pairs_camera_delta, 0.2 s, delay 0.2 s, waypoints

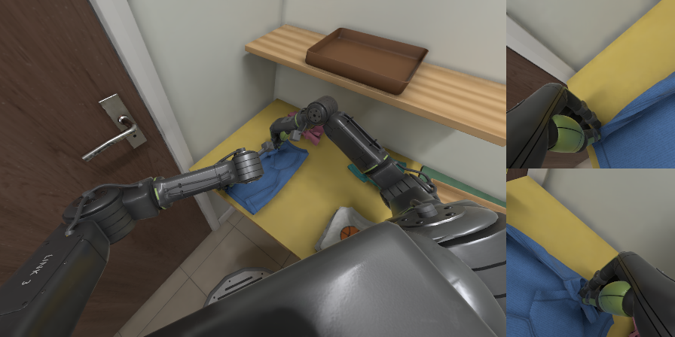R 94 -85 704, 0 58 81, -80 -49 35, 0, tips 15 47 124, 22 54 126, 2 50 126, -13 47 121, -28 49 109. L -80 47 644, 1 59 81, 75 53 -40, 0, tips 14 -40 125, 21 -54 126, 3 -52 126, -12 -47 122, -28 -49 109. Base. Head -23 54. Camera 587, 0 -58 -81

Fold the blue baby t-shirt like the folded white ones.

R: position x=+17 y=+23 z=+6 rotation rx=-0.1 ry=+0.1 rz=+0.1 thumb thumb_x=+5 thumb_y=+34 thumb_z=-17 index index_x=-3 index_y=-21 index_z=-10 middle middle_x=+3 middle_y=-11 middle_z=-6 ring ring_x=+0 ring_y=+2 ring_z=+1 little little_x=+0 little_y=+0 little_z=+0 | L: position x=+3 y=+4 z=+2 rotation rx=+0.1 ry=+0.6 rz=+0.5 grip=+1 thumb thumb_x=+2 thumb_y=-19 thumb_z=-6 index index_x=-1 index_y=+10 index_z=-4 middle middle_x=+1 middle_y=+7 middle_z=-3 ring ring_x=+0 ring_y=+0 ring_z=+0 little little_x=+0 little_y=+0 little_z=+0 | base forward=+0 left=+0 turn_left=+0.0 | head pan=+0.1 tilt=-0.1
